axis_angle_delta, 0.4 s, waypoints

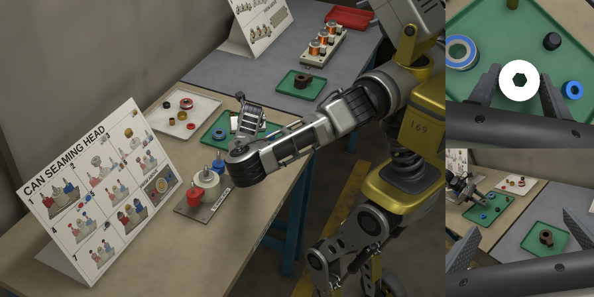R 374 -266 323, 50 80 -34, 86 -50 9, 110. L 425 229 41, 51 -36 -78, -57 -82 1, 51. Base. Camera -478 1060 1004, 59 -48 -65, -64 -77 -1

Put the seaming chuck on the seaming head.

right position: -0.1 0.0 0.0
left position: -1.5 3.4 8.2; rotation: 0.00 -0.08 1.00 5.5; gripper: 4.1
base: 0.0 0.0 0.0
